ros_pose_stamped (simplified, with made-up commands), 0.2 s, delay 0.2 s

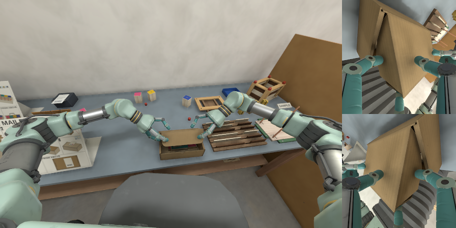R 464 -120 145, -35 69 -64, -73 -62 -28, 72, tips 0 -44 147, 39 22 147, -39 21 147. L 438 57 145, -12 -76 -64, 88 -38 28, 72, tips 0 44 147, 38 -22 147, -39 -21 147. Base. Head 3 45. Camera 107 4 630, 71 4 -71, 5 -100 0
right_pose: {position: {x: 0.4639, y: -0.1201, z: 0.1450}, orientation: {x: -0.844, y: 0.325, z: 0.315, w: 0.287}}
right_gripper: {position: 0.0723}
right_thumb: {thumb_x: 0.0000, thumb_y: -0.0439, thumb_z: 0.1467}
right_index: {index_x: 0.0388, index_y: 0.0221, index_z: 0.1465}
right_middle: {middle_x: -0.0386, middle_y: 0.0210, middle_z: 0.1468}
left_pose: {position: {x: 0.4379, y: 0.0566, z: 0.1450}, orientation: {x: 0.786, y: 0.449, z: -0.267, w: 0.331}}
left_gripper: {position: 0.0724}
left_thumb: {thumb_x: 0.0000, thumb_y: 0.0436, thumb_z: 0.1465}
left_index: {index_x: 0.0384, index_y: -0.0223, index_z: 0.1467}
left_middle: {middle_x: -0.0391, middle_y: -0.0213, middle_z: 0.1469}
base: {forward: 0.0000, left: 0.0000, turn_left: 0.000}
head: {pan: 0.051, tilt: 0.781}

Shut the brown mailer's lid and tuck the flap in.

right_pose: {position: {x: 0.4507, y: -0.1426, z: 0.1242}, orientation: {x: -0.840, y: 0.272, z: 0.229, w: 0.409}}
right_gripper: {position: 0.0697}
right_thumb: {thumb_x: 0.0000, thumb_y: -0.0444, thumb_z: 0.1469}
right_index: {index_x: 0.0380, index_y: 0.0215, index_z: 0.1468}
right_middle: {middle_x: -0.0350, middle_y: 0.0202, middle_z: 0.1457}
left_pose: {position: {x: 0.4198, y: 0.0730, z: 0.1242}, orientation: {x: 0.792, y: 0.392, z: -0.165, w: 0.438}}
left_gripper: {position: 0.0692}
left_thumb: {thumb_x: 0.0000, thumb_y: 0.0438, thumb_z: 0.1465}
left_index: {index_x: 0.0373, index_y: -0.0216, index_z: 0.1467}
left_middle: {middle_x: -0.0352, middle_y: -0.0197, middle_z: 0.1459}
base: {forward: 0.0001, left: 0.0000, turn_left: 0.000}
head: {pan: 0.049, tilt: 0.781}
